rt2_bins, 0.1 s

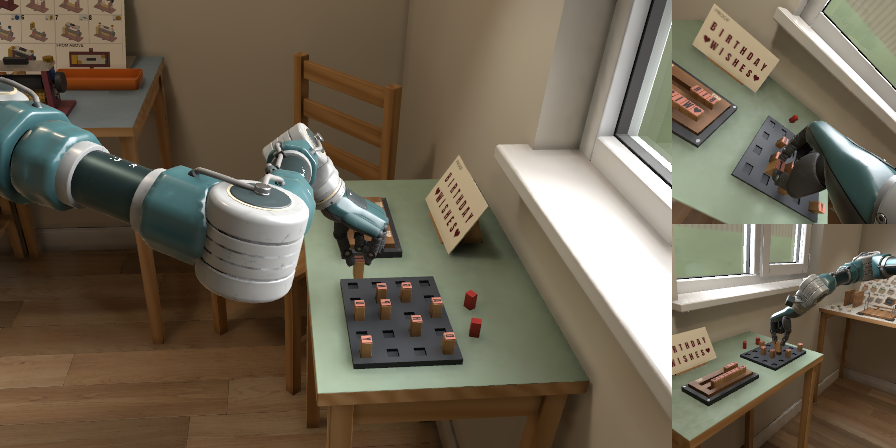R 515 -334 90, 0 0 -100, 77 -64 0, 3, tips 15 34 124, 16 60 125, 7 44 68, -9 40 61, -21 40 55. Base. Camera -125 -894 687, 61 59 -53, 71 -71 3

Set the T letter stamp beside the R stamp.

0 143 139 130 128 128 128 255 128 128 128 128 128 128 128 128 126 127 128 127 128 129 127 128 128 128
